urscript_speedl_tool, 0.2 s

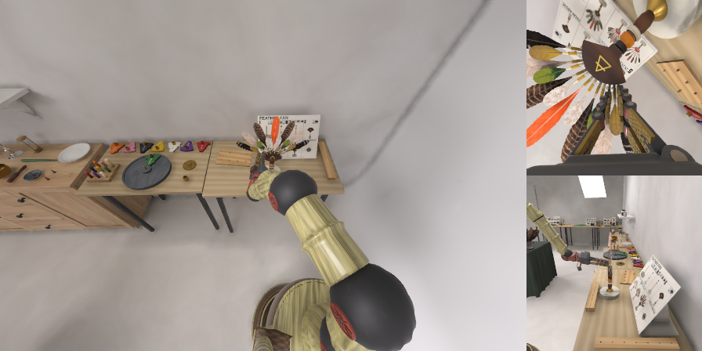R -6 725 707, 10 14 99, -68 73 -3, 11. Base. Camera 938, 0 79 61, 100 0 0

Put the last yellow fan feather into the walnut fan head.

speedl(in_tool([-0.023, 0.002, -0.074, 0.00, 0.01, -0.01]), a=5)
rq_move(156)
set_base([0.000, 0.000, 0.00])
